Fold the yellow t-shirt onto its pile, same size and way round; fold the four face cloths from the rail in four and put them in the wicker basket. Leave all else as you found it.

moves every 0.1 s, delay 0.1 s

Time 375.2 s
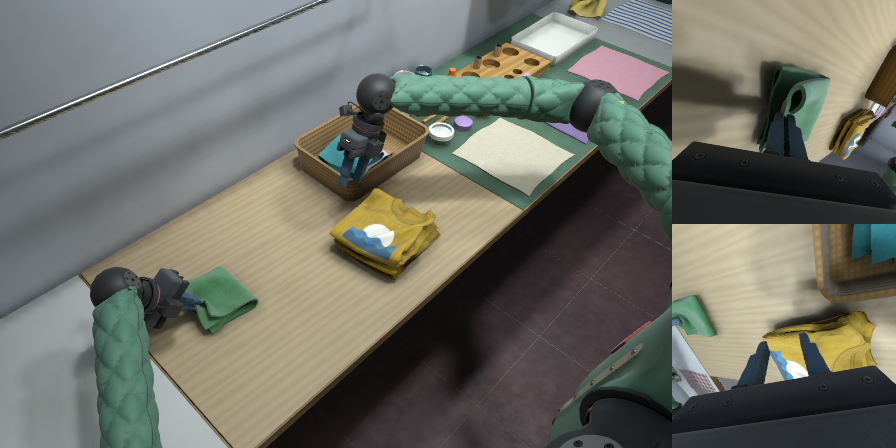C545 R511720500476594476565534567043e650681524 L430748431546576546553435555004e455713289

L498503496
hold
hold
L501498500
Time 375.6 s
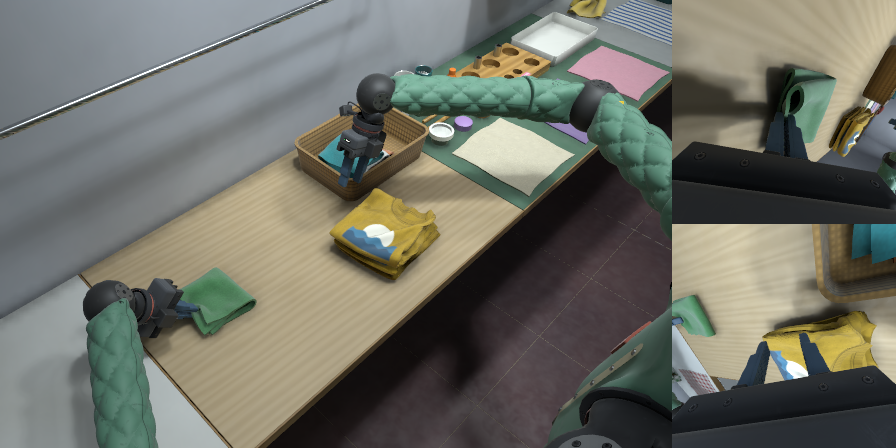C545 R511720500476594476565534567043e650681524 L428751430548574548551432553004e456715288

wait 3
L502498501
hold
hold
L502498500
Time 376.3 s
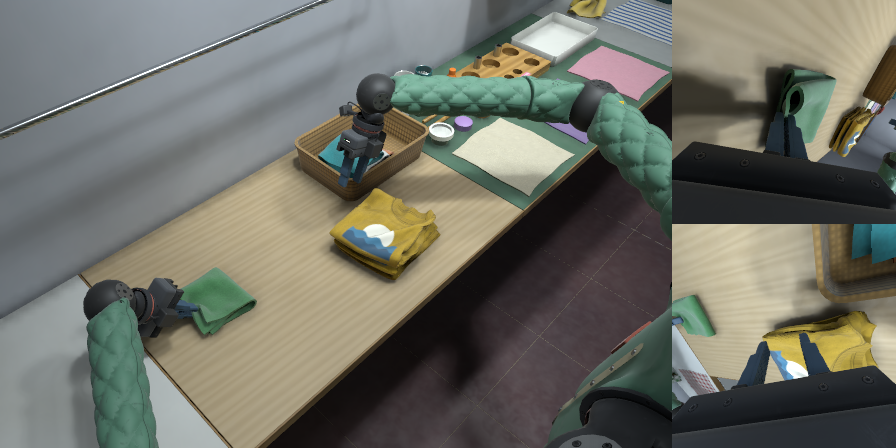C545 R511720500476594476565534567043e650681524 L428751430548574548551432553004e456715288

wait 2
L501497500501499500510
L501497500502499500512
L501497500
hold
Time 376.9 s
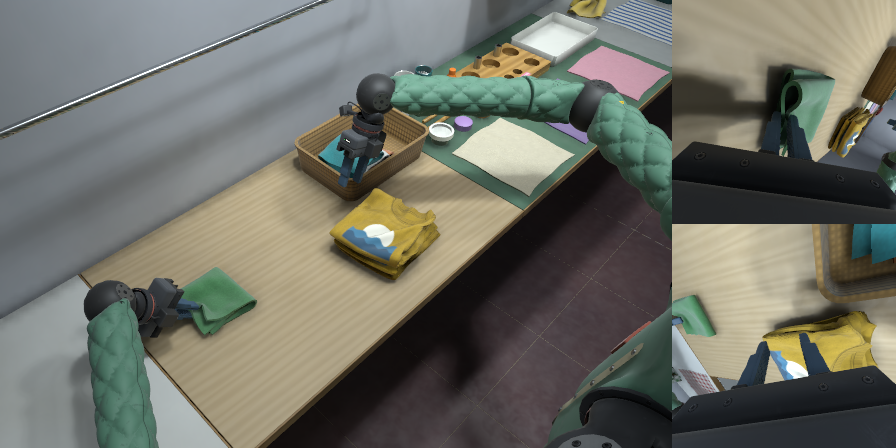C545 R511720500476594476565534567043e650681524 L428750430547573549551432552016e456715287

hold
R501499500
R499499498 L499498498
R495499495 L497497495e498498507
R489499490500500499500 L492495491
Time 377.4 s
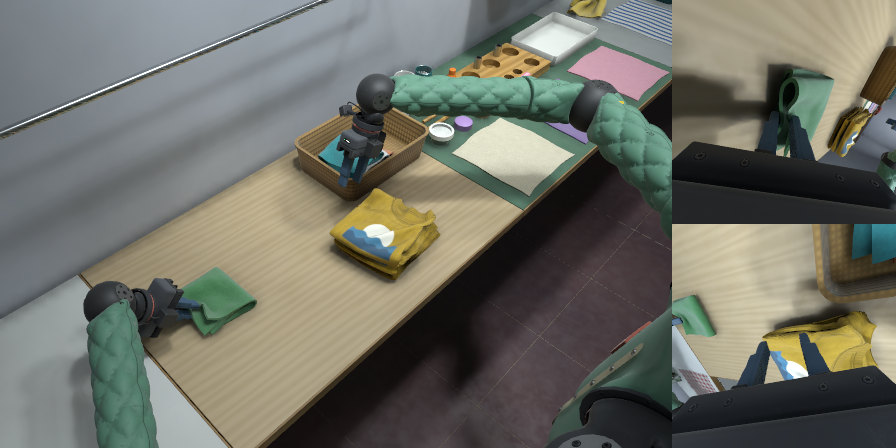C545 R511720500476594476565534567043e650681524 L428750430547573550551431552016e456715287

R483499485 L489494488
R478500481501500499500e468500495 L489493487499501500500
R475501479 L491492488499501501503
R474502479501500499500 L493491490498502502500
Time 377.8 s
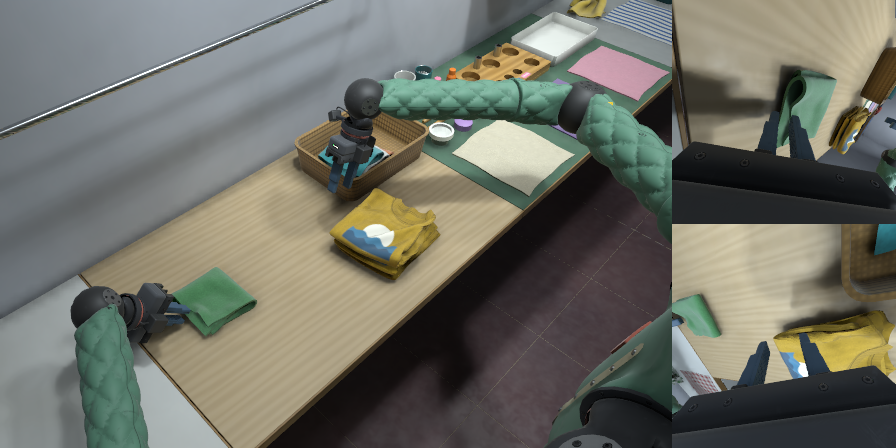C545 R504721494477594476566533568043e642680523 L424749425548573549551432552016e455713285

R475504479501501499503 L496491491497503503500
R475504479 L498491494497503503500
R476505479501500500500e466503490 L498491494497503504500
R475506478 L498490494497503504500
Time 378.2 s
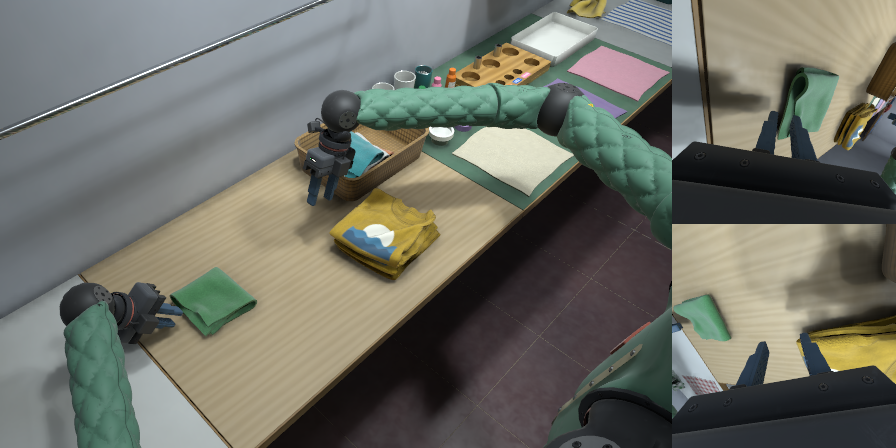C545 R493723485478595478567531568046e629681520 L421746422547576545555435553019e454711284

R475506479501500499500 L499490494497503504503
R475507479 L500490495497504503500
R475507479501500500500 L500489496497504503500
R476508480501500500503 L500489496497503504500
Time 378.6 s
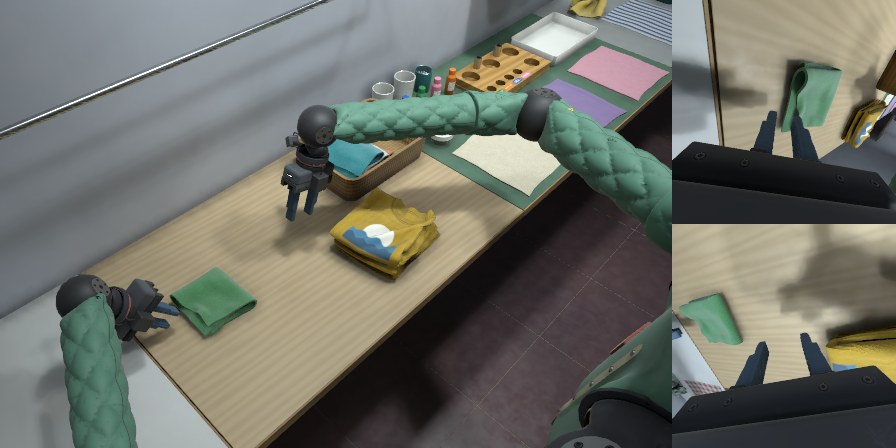C545 R481726476480596479567529568046e616682515 L420743419545580539561440552022e453707285

R476509479501500499500e466502484 L501488495497504505503
R477509480e466504483 L501487495496506506500
R477509481502500499500e467505482 L500486495496507507500
R479510483e468506482 L500487495495509508500
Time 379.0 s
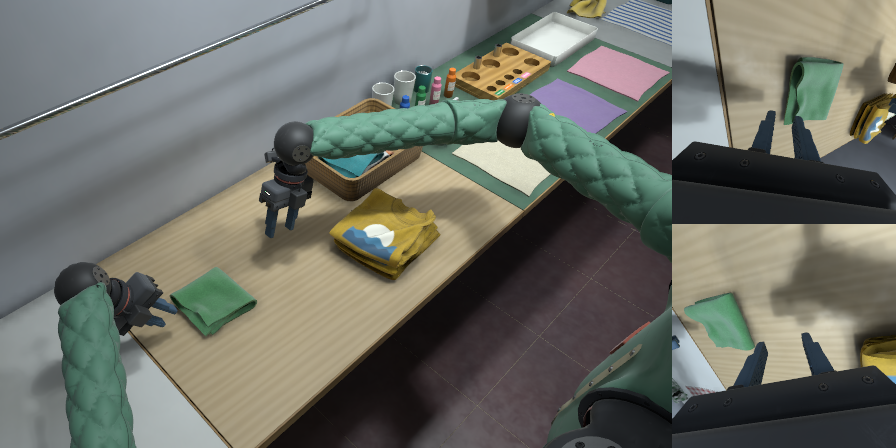C545 R471730468481596480567528568049e605682510 L420738418542585533568447551025e452704285

R479510482502500499500 L499486495495511510504
R481511483 L500485496495511511500
R481512483501500499500 L500483495495511511500
R482512484501500499500 L500483495495511511500
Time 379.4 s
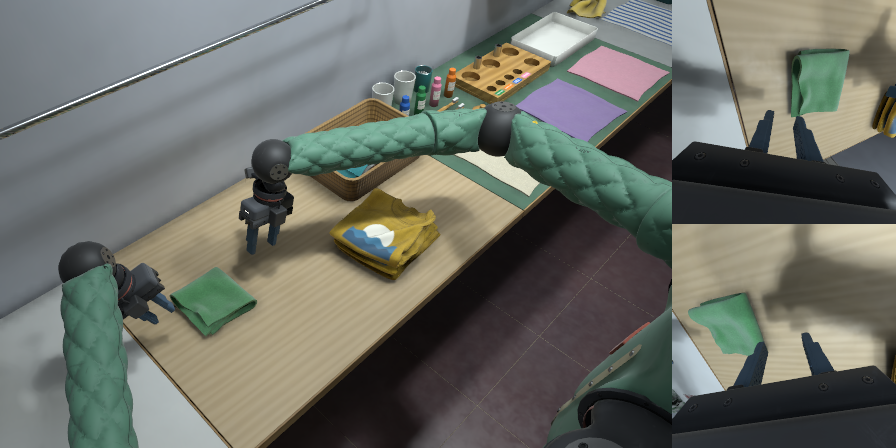C545 R461735461483597482568525569049e594683504 L419733415534592521581460543029e450699288

R482512485502500499500 L500483495495511511504
R482514485 L500481496495512511500e496486512
R483514485501500500500 L500481496495512511500
R486513487501500499500 L500482497496510510500
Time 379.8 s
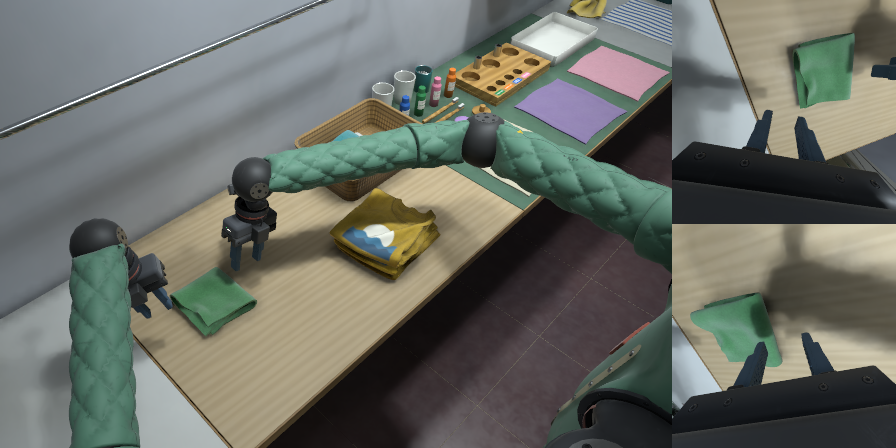C545 R453741454485598484568522570049e584686497 L418727413521597510592476531033e449693290

R488511489502500499500 L501484497496509508500
R492507492 L501488497497506506500
R495504495 L502492499498504504500
R499501498 L502495500
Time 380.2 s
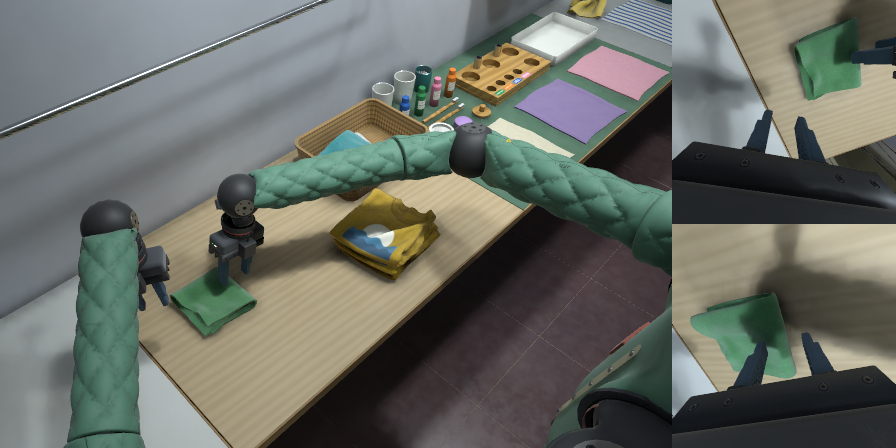C545 R448747449486598486569520570049e578688491 L418721412510599503597489520033e448689291

hold
hold
hold
hold
hold
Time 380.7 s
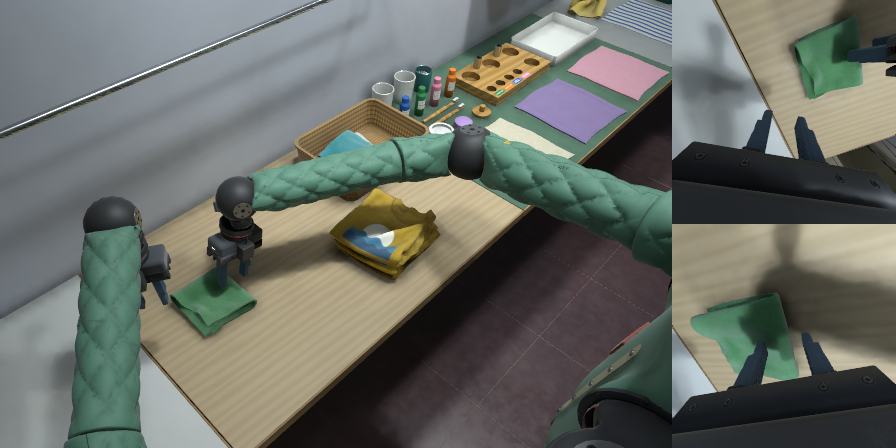C545 R447748449486598486569520570049e578688491 L418720412509600502598491519033e448688291

R502498500
R503498501e493500495
hold
hold
hold
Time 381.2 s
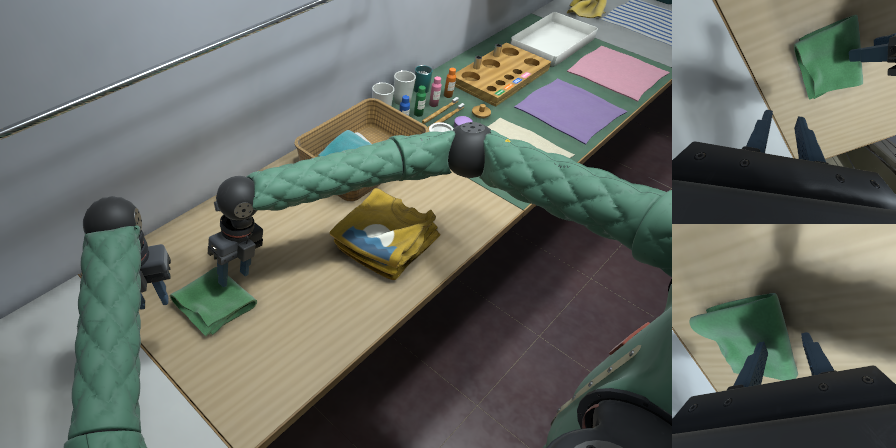C545 R447748449486598486569520570049e578687491 L418720412509600502598491519033e448688291

R501499500
R501501499
R501503499
R501504499
R500504499
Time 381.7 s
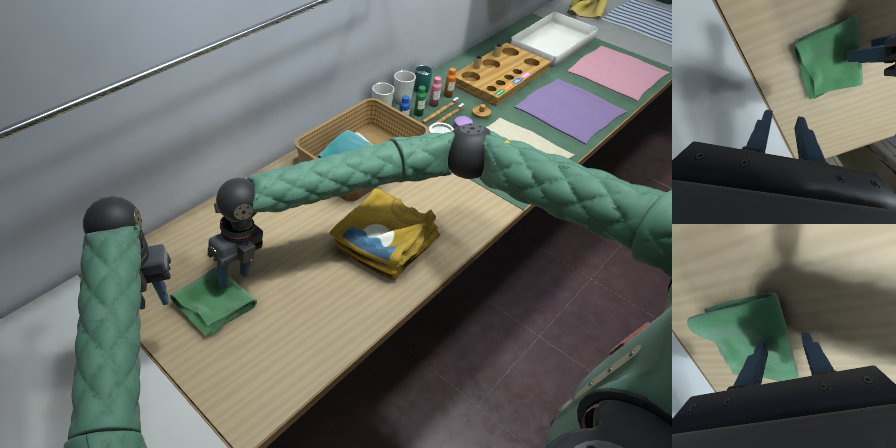C545 R447749449486598486569520570049e578688491 L418720412509600502598491519033e448688291

R500504499
R501504499
R501505500
R501505499
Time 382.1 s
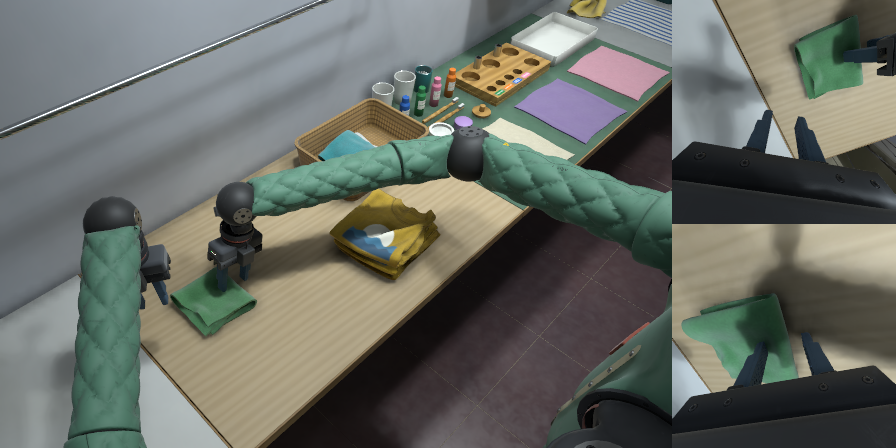C545 R447751449486598486568520570049e577689490 L418720412509600502598491519033e448688291

R500504499
R501503500
R501502500
hold
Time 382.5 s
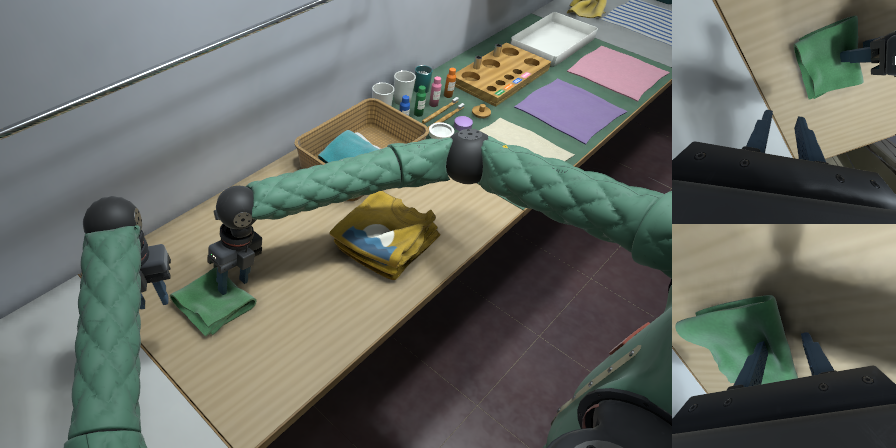C545 R447753449486598486568520570049e577691490 L418720412509600502598491519033e448688291

R501500500500500500494
R500500499499500501500
R500499498498500502489
R500499498498500502500
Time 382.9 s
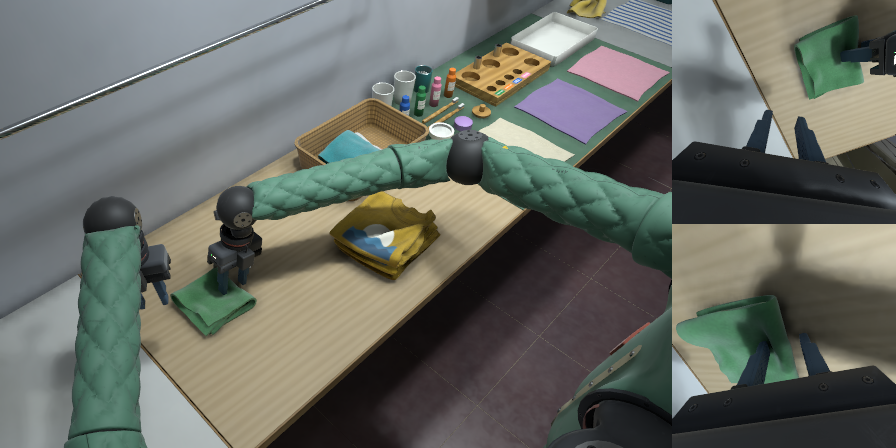C545 R446753448485598484568522570038e577691490 L418720412509600502598491519033e448688291

R500500499498500502496
R499500498498500502500
R500500498498500502495
R499499497497500503500
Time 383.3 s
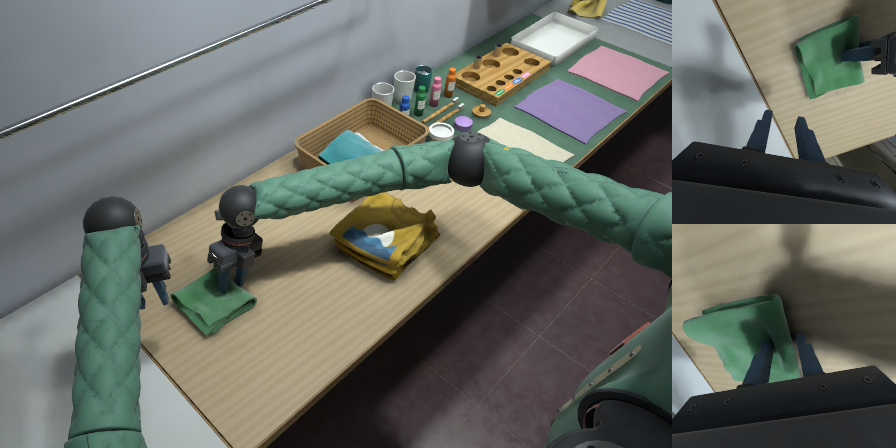C545 R445753447482597481568526569029e578693490 L418720412509600502598491519033e448688291

R500500498496500504493
R499500497496500504500
R500500498496500504496
R499499497495500505500
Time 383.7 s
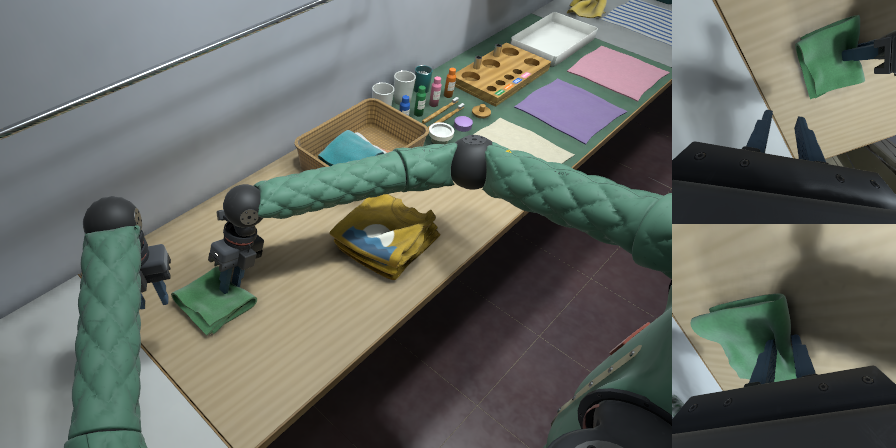C545 R445753447477594476566533567019e580696491 L418720412509600502598491519033e448688291

R499500497494500506494
R499500497495500505500e502512497
R500500498496500504500
hold
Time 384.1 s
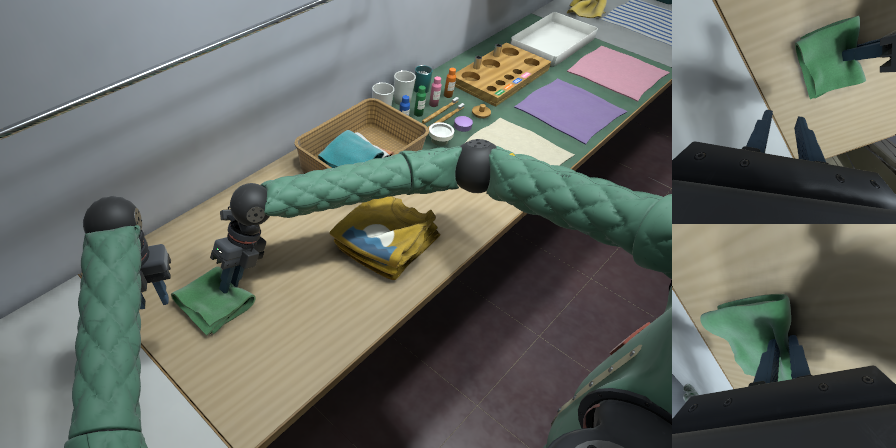C545 R444753446471591470564542565015e584699493 L418720412509600502598491519033e448688291

hold
hold
R501500499500500500493
R501500499500500500493
R501500499500500500493
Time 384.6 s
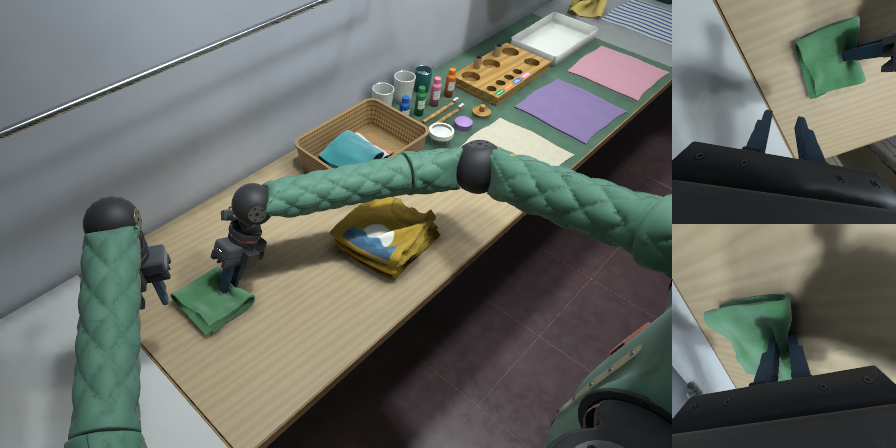C545 R444753446469590469563544564014e584700493 L418720412509600502598491519033e448688291

R501500499500500500494
R501501499500500500494
R501501499500500500495
R501501499500500500495
R501501499500500500495
hold
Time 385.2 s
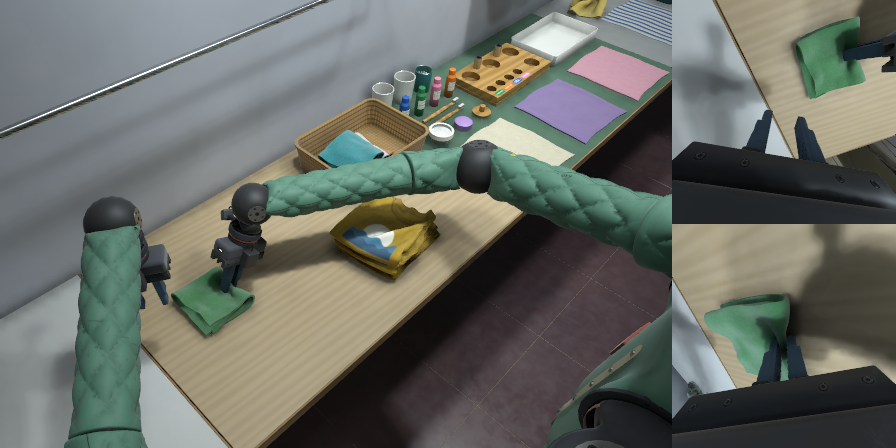C545 R444753446469590469563544564010e584700493 L418720412509600502598491519033e448688291

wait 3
R501499500499500501500
R502495501
R504489504497500503500
R507483508496500504500
R509479512495500505500
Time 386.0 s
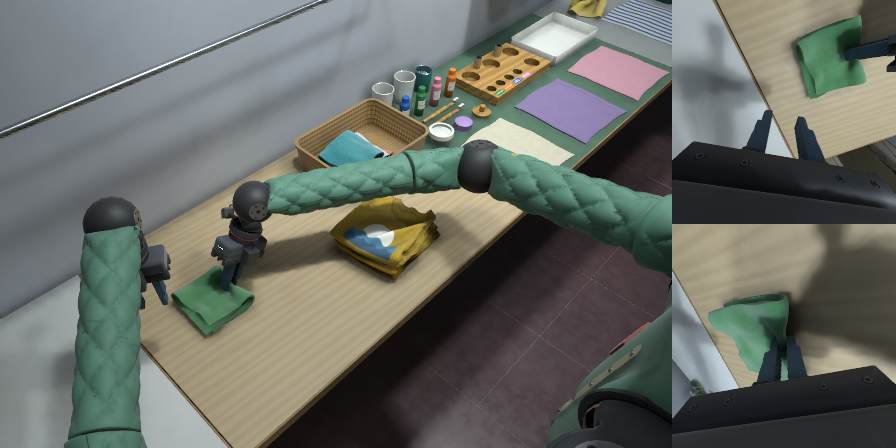C545 R444751446468589467562546563009e586700494 L418721412509600502598491519033e448688291

R510477514495499506500e512502508
R512479517495500505500
R512480520495500504500
R513484521495500504500
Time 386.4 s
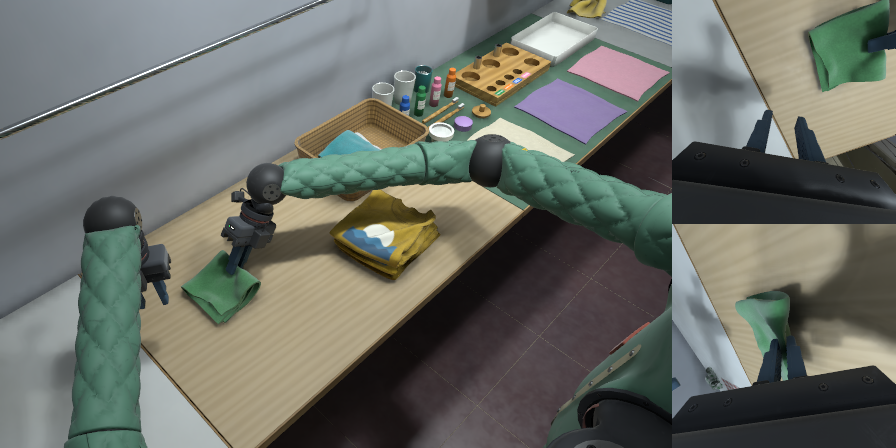C545 R448743452462584461559554560009e593700499 L418720412509600502598491519033e448688291

R513486521496500504500
R513487523496500504500
R513487523496500504500
R513490523497500503500
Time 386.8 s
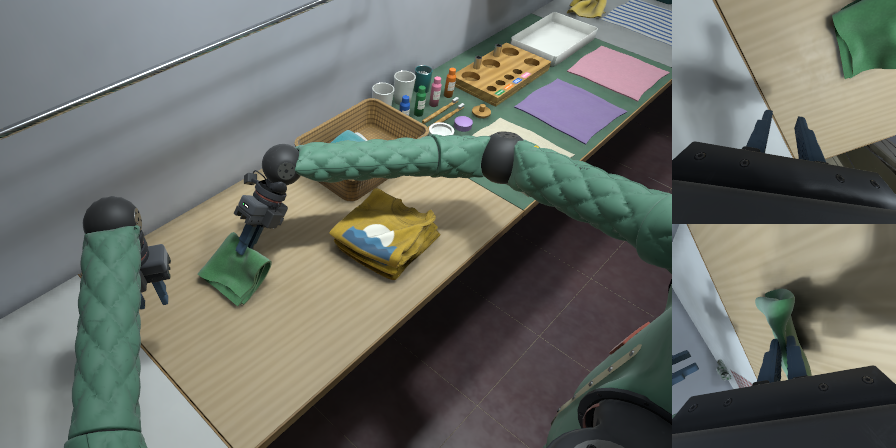C545 R452737462458579457556561557009e602702504 L418720412509600502598491519033e448688291

R513490523497500503500e512502505
R513491524497500503500
R514491525
R514493524498500502500
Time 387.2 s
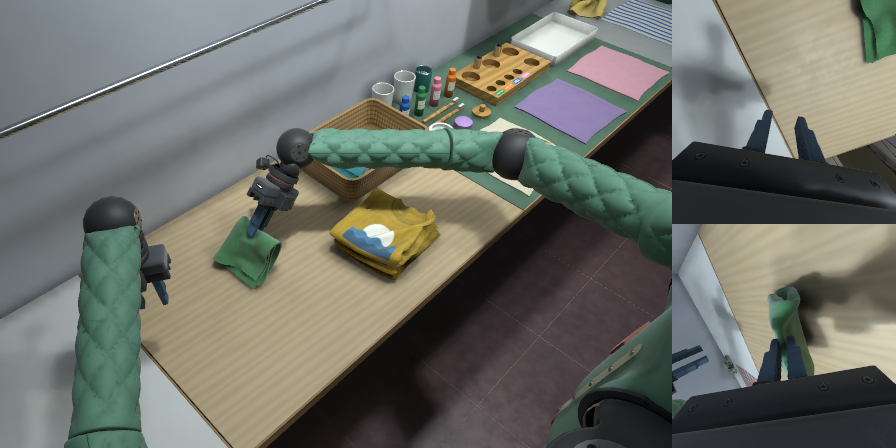C545 R457734471454576453553565554009e609702508 L418720412509600502598491519033e448688291

R513492525
R513494525498500502500
R512494524
R513494525498500502500
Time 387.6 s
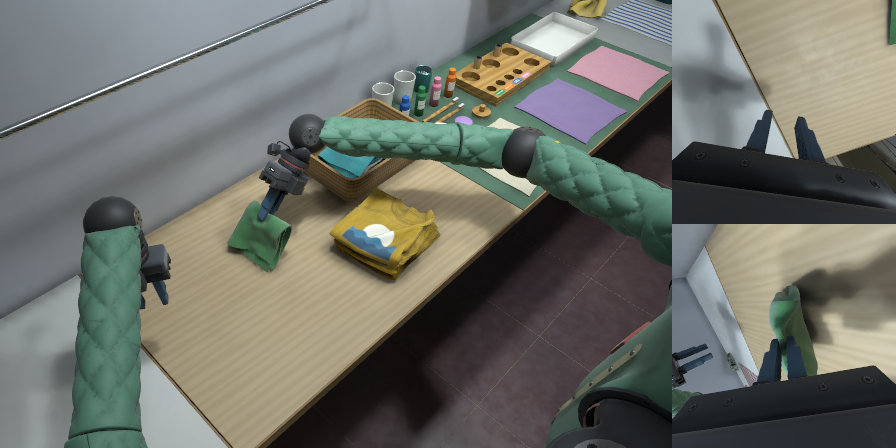C545 R462731482453574452552567553009e615703510 L418720412509600502598491519033e448688291

R514493525
R514493525e505499502
R514491524499500501500e504496503
R514491524
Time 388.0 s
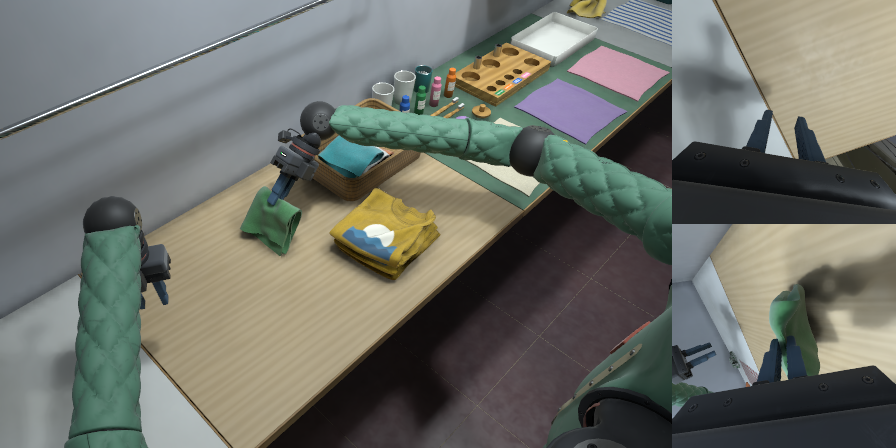C545 R467729492452572451551569552009e620703512 L418720412509600502598491519033e448688291

R514492524499500501500
R515491524
R515491523
R515491524
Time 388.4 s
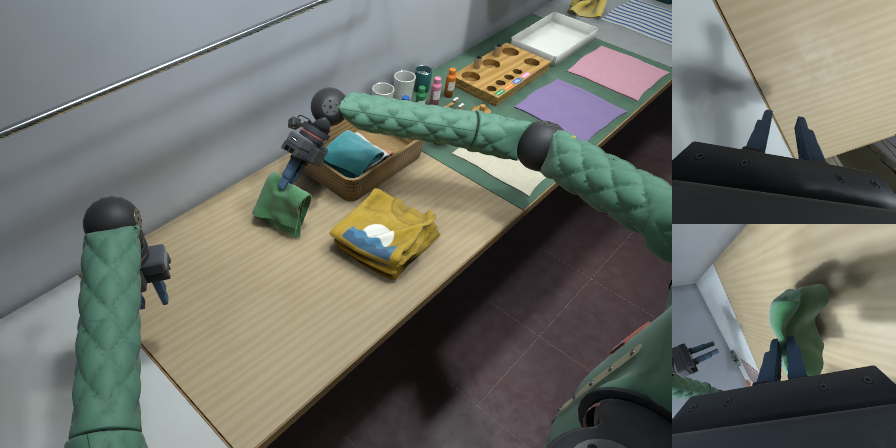C545 R473726503451571450550570551009e625701514 L418720412509600502598491519033e448688291

R515491523499500501500
R516492524
R517493523e503496502
R517494522
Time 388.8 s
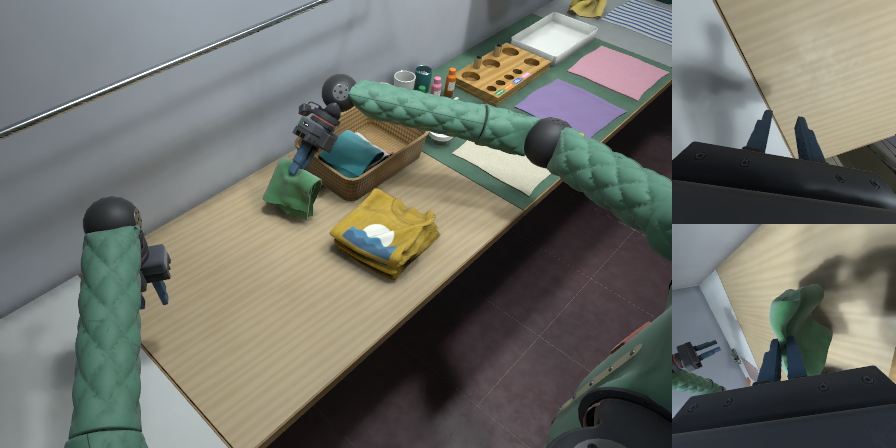C545 R479723513451571450550571551009e630700516 L418720412509600502598491519033e448688291

R518494523499500501500
R519495523
R519495522
R518496522499500501500
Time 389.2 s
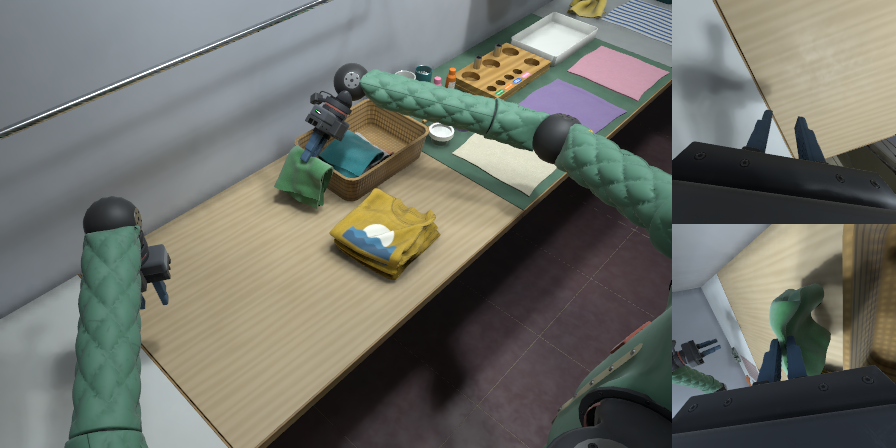C545 R485722522450570449549571550009e635699518 L418720412509600502598491519033e448688291

R519497522
R519498522
R519499522e502498501
R520501522
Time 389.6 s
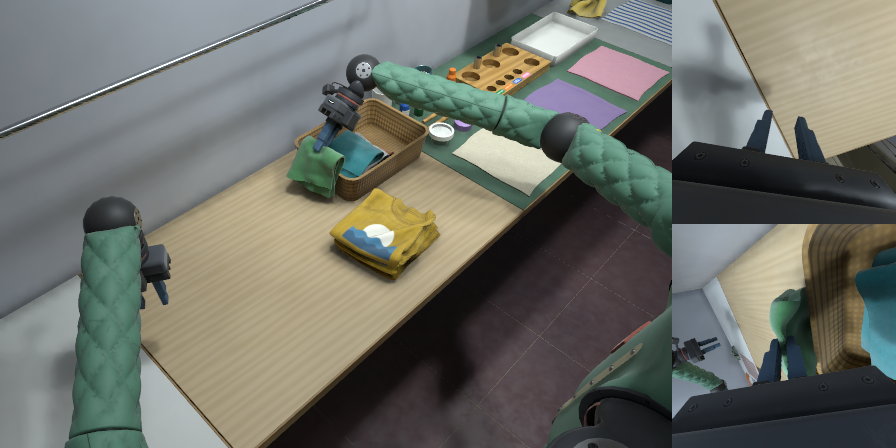C545 R492721531450570449549572550009e640699519 L418720412509600502598491519033e448688291

R519503520
R517505518
R515505516
R512503511
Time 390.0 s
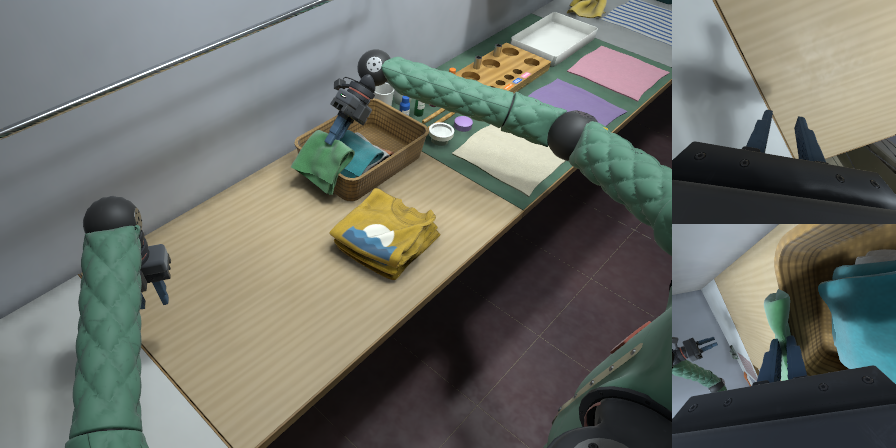C545 R500723540450569448549572549009e645698520 L418720412509600502598491519033e448688291

R507501506
R504500502
hold
hold
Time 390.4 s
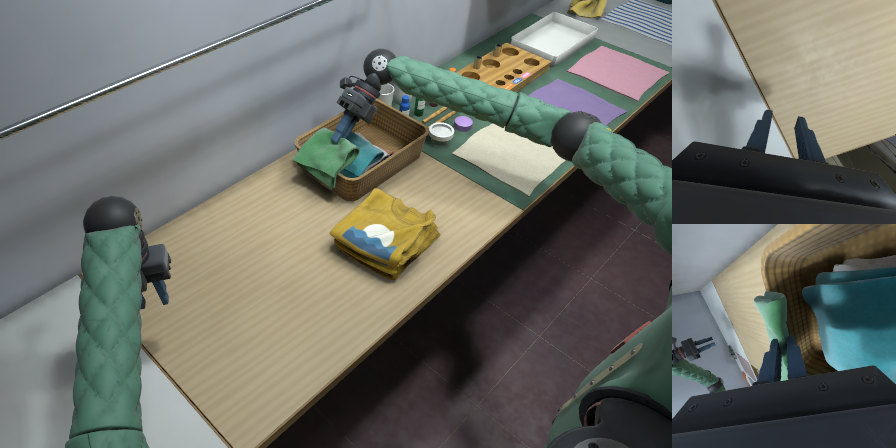C545 R503724543450570449549572549009e646699520 L418720412509600502598491519033e448688291

R501498500
hold
hold
hold
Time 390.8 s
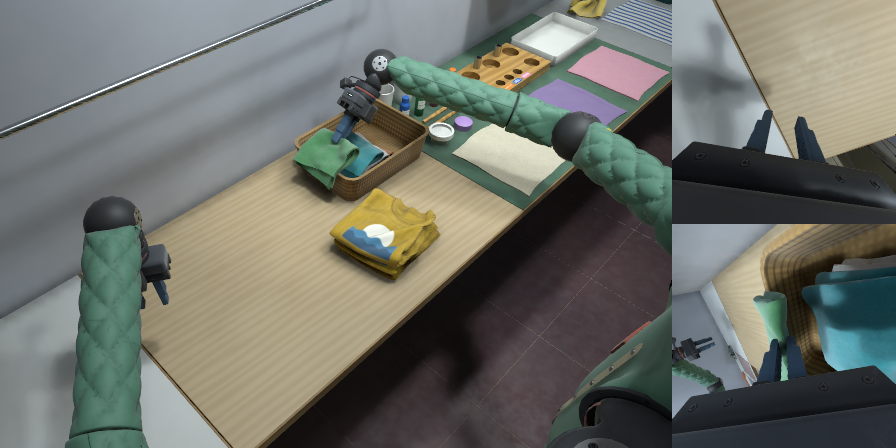C545 R503724543450570449549572550009e647699520 L418720412509600502598491519033e448688291

hold
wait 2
R502498500
R503499502
R505500504
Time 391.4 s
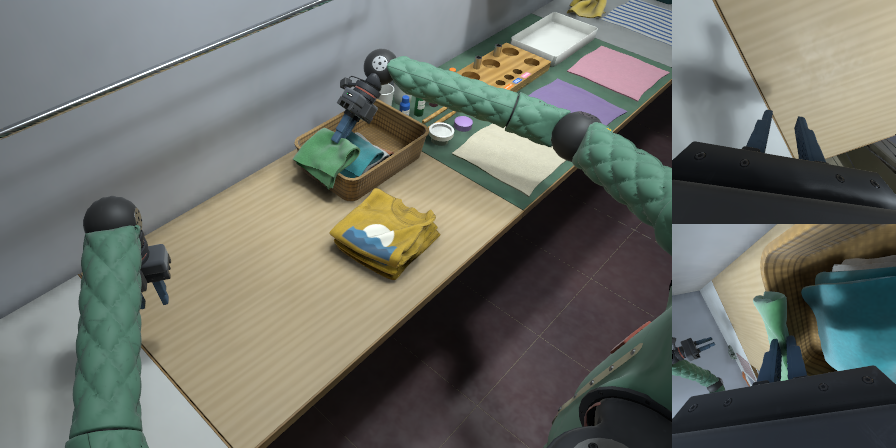C545 R503724544450570449549572550009e647699520 L418720412509600502598491519033e448688291

R507500506
R509500508
R510501509
R511502509e495501499
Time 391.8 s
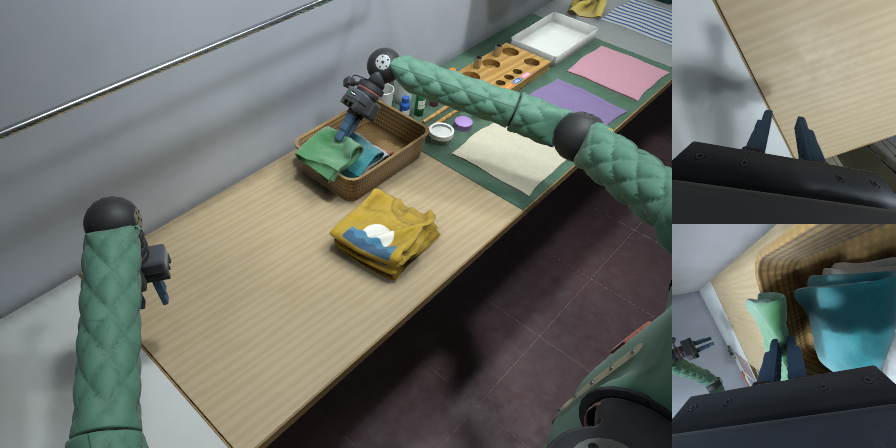C545 R506725546450570449549572550009e648699520 L418720412509600502598491519033e448688291

R511502509500499501500e495498500
R511501509e495500499
R510501509
R510502508
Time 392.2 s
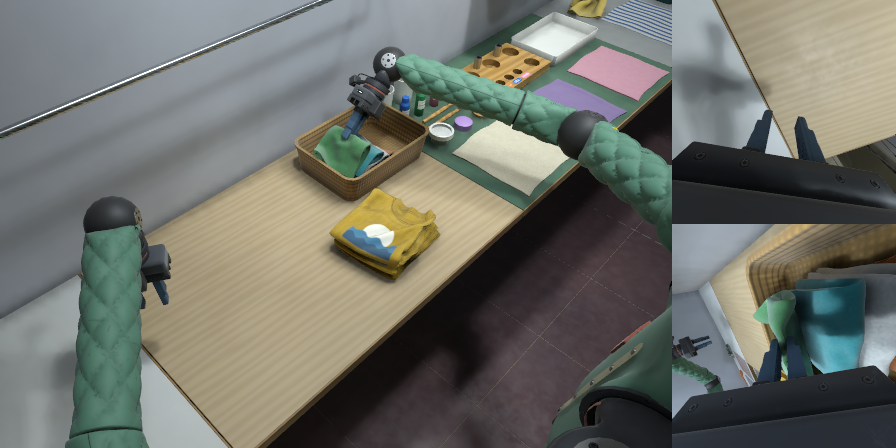C545 R510726551450569448548572550009e650698520 L418720412509600502598491519033e448688291

R510503508
R510503508500500500500
R510503509501500499500
R511503509
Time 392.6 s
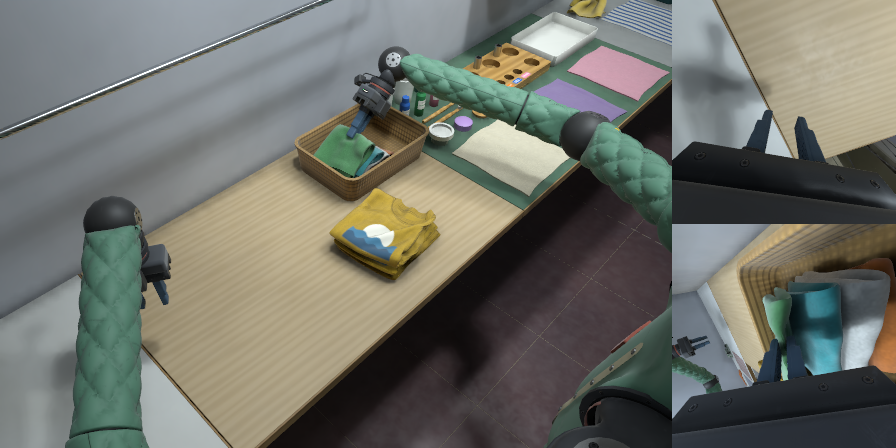C545 R513728554450570448548572550009e652699521 L418720412509600502598491519033e448688291

R511503509501500499500
R510504508
R510504508501500499500
R510505508502500499500
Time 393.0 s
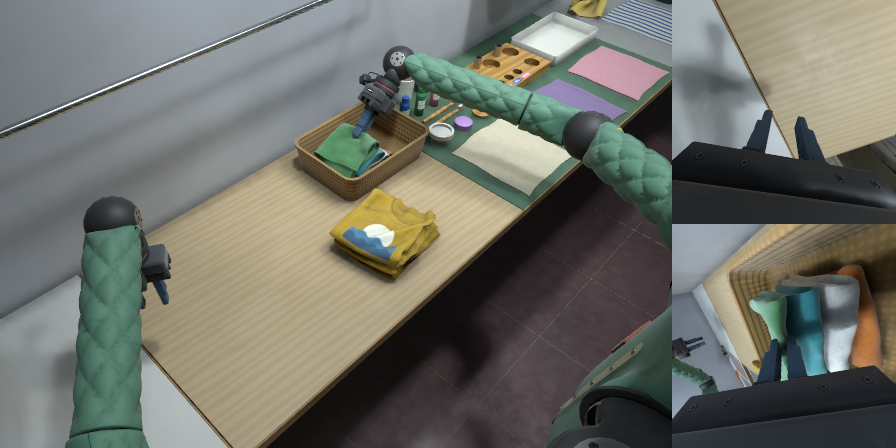C545 R517730558451571449549570551009e653699521 L418720412509600502598491519033e448688291

R510505508503500498500
R508505507503500498500
R507504506502500498500
R505504503502500498500
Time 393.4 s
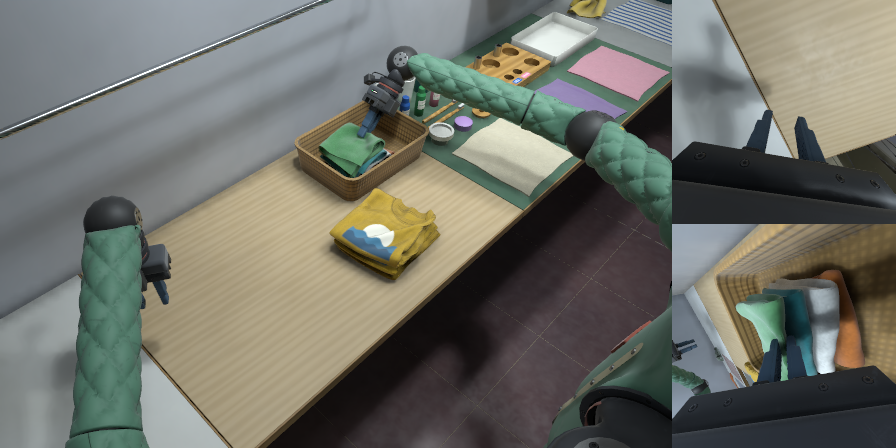C545 R520733562453574452551567553009e655699521 L418720412509600502598491519033e448688291

R504502502
hold
hold
hold
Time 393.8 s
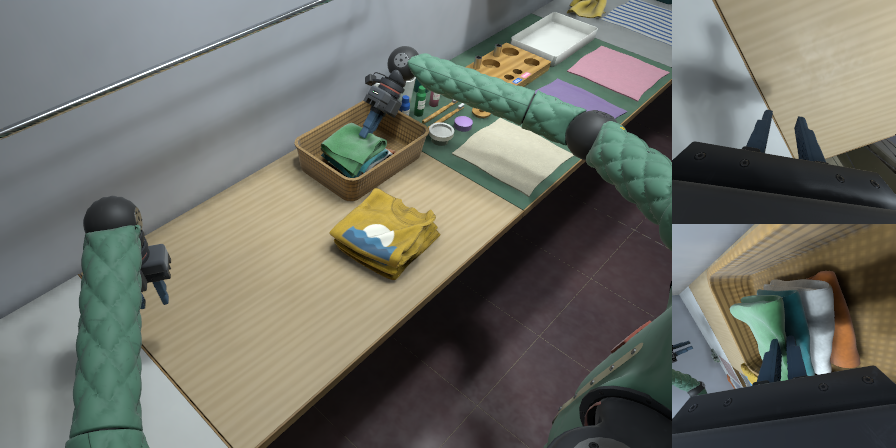C545 R522734563454575453552566554009e655699521 L418720412509600502598491519033e448688291

hold
hold
R500499499
hold
hold
R501499499
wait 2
R502499499502501498510
R503499500503501496500e489494501
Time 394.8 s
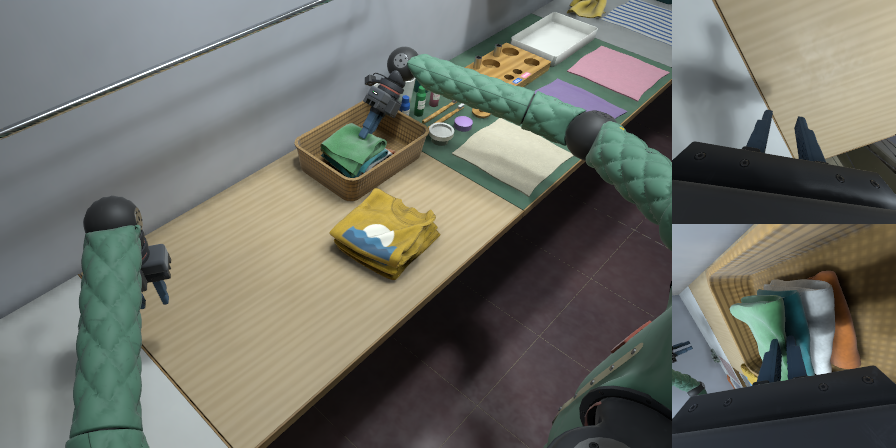C545 R521735562454575453552566554009e655699521 L418720412509600502598491519033e448688291

R504499501504500495500
R504500502505500495508
R503500501505500496500
R503500501504500497500
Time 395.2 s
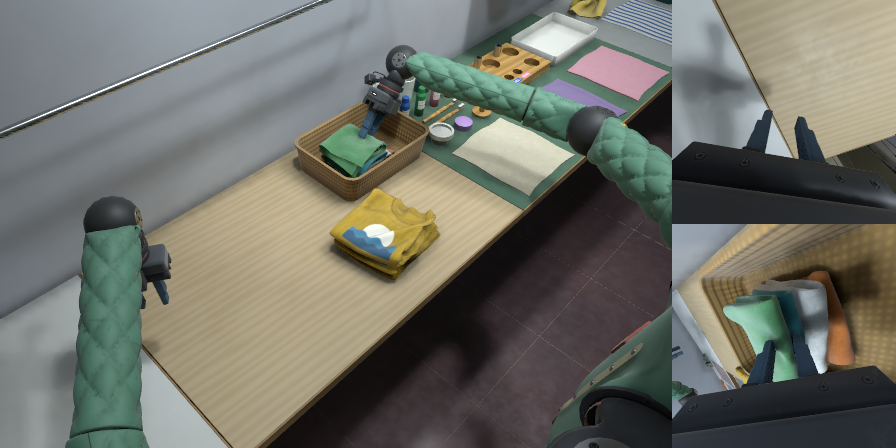C545 R522735563458580457556560557026e655696522 L418720412509600502598491519033e448688291

R503499501502500498500
hold
R503496502501500499500
R505492503
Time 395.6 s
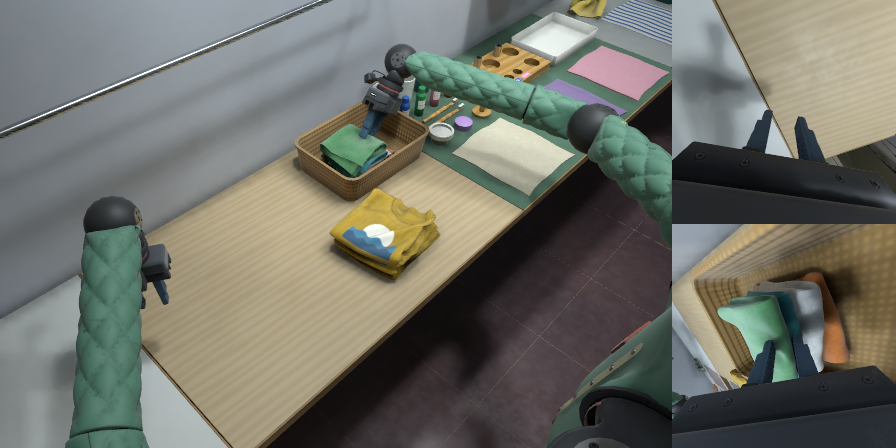C545 R523735563461583460558556559026e655695522 L418720412509600502598491519033e448688291

R507486505502500499500
R508483505502500498505
R507480503503500497500
R506480500504500496509
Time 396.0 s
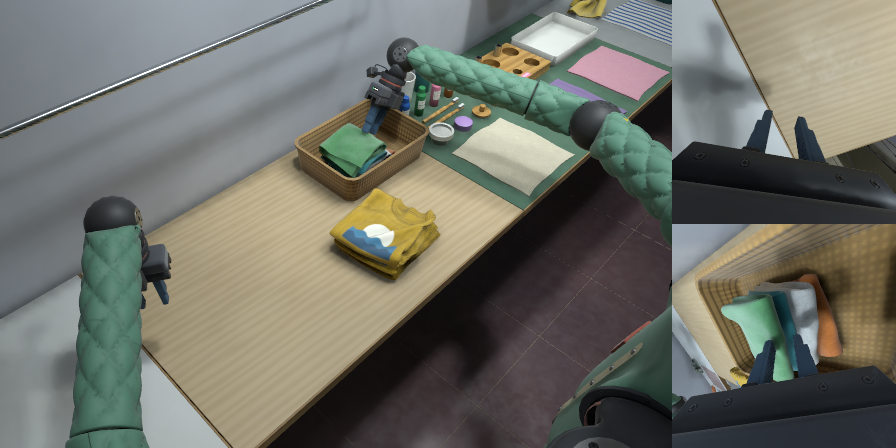C545 R525731566462584462559554560026e656692523 L418720412509600502598491519033e448688291

R505479497505500495500
R504479496505500495503e490485502
R503479495505500495500
R503479494505500495503
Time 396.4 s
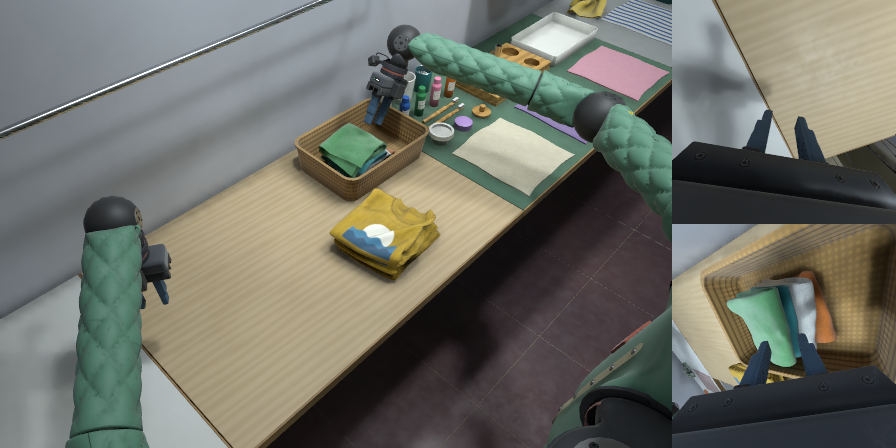C545 R527724565468589467562546563038e657687524 L418720412509600502598491519033e448688291

R503481492505500495500
R502481490504500496503
R501482489504500496500
R500483488504500496500
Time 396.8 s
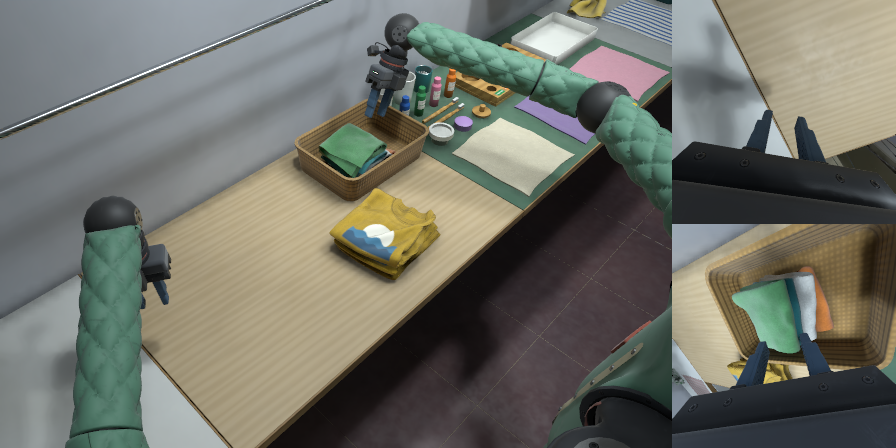C545 R528716562474593474565537566044e658681524 L418720412509600502598491519033e448688291

R499486490503500497500
R500491492502500498500
R500494495
hold
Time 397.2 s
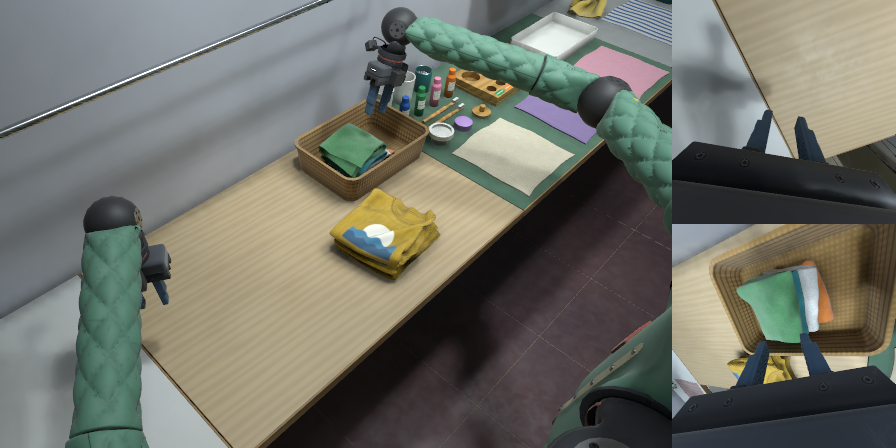C545 R527711558478595478567531568044e657678525 L418720412509600502598491519033e448688291

hold
hold
R503497498500499500503 L502497498500501501503
R505495495501498500506 L504495496500501502508
R509492490503497500500 L506492494500502503500
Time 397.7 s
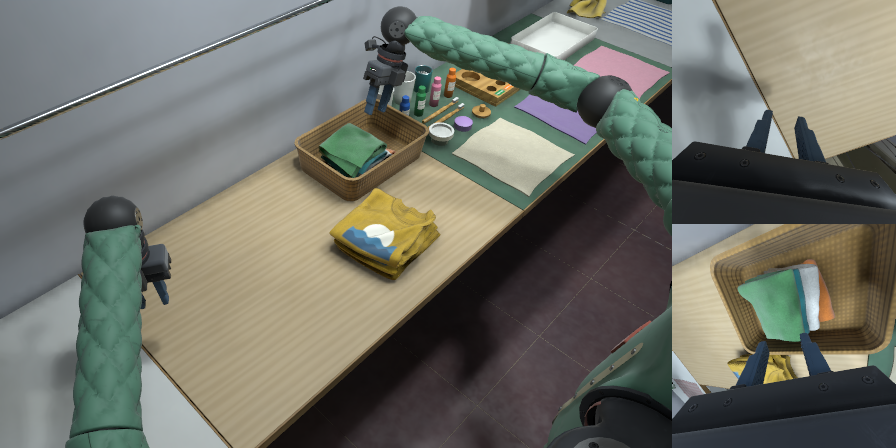C545 R527710558479595478566531568044e657678525 L418720412509600502598491518036e448688291

R512489486504496500509 L508489491500502504506
R515487483505495500500e509494501 L510486489500503505500
R517486480505494500505 L511484487500504506506
R518485480505494500500 L511484488500504506500
